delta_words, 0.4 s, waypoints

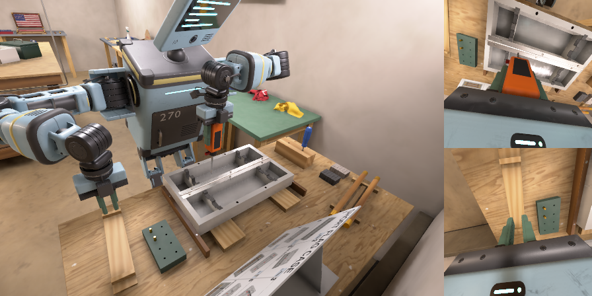R -280 484 424, 1 100 0, 81 0 59, 17. L -4 371 630, 0 100 -1, 77 1 64, 42. Base. Camera 643, 3 54 84, 100 -6 0

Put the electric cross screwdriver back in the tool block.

R right 0 L right 108 up 2 away 96 tipaway 1 cw 1 close 10 B500500500
